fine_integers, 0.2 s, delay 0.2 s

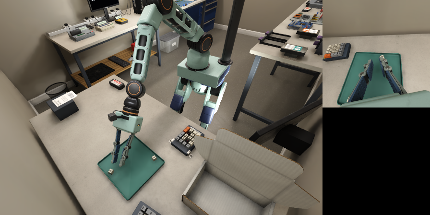R 750 30 59, 70 14 -70, 20 -98 0, 24. Base. Camera 888 382 642, -55 -45 -70, -58 81 -7
75022,3050,5888,-28155,-2845,-11816,2399,0,0,0

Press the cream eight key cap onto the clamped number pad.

78952,1255,5020,-28284,-3528,-11069,2400,8,7,1
